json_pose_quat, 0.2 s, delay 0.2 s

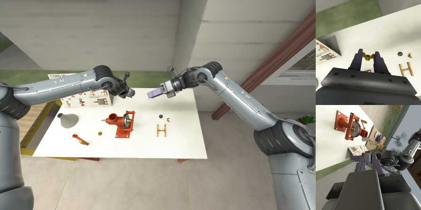R 538 119 402, -29 84 -46, -61 21 76, 25. L 620 291 276, 52 5 -85, -21 -96 -18, 34. Base. Camera 227 15 830, 52 12 -85, 22 -98 0
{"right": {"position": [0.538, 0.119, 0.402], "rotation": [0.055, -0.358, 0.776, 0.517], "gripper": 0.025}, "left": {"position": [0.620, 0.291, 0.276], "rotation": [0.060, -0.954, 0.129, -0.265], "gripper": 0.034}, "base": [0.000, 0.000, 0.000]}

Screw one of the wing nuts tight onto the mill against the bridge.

{"left": {"position": [0.593, 0.247, 0.315], "rotation": [0.066, -0.913, 0.270, -0.297], "gripper": 0.000}}
